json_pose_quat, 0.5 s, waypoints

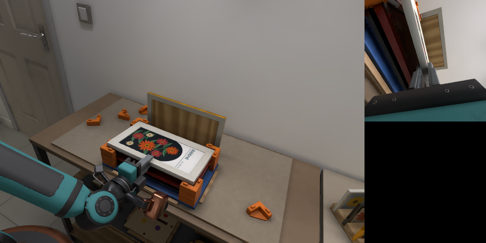R 445 -361 106, 99 -4 -10, 10 -1 100, 14. Camera -10 -648 645, 76 31 -57, 42 -90 8
{"arm": {"position": [0.445, -0.361, 0.106], "rotation": [0.484, 0.535, 0.512, 0.467], "gripper": 0.014}}

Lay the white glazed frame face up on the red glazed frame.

{"arm": {"position": [0.445, -0.360, 0.107], "rotation": [0.479, 0.539, 0.518, 0.461], "gripper": 0.027}}
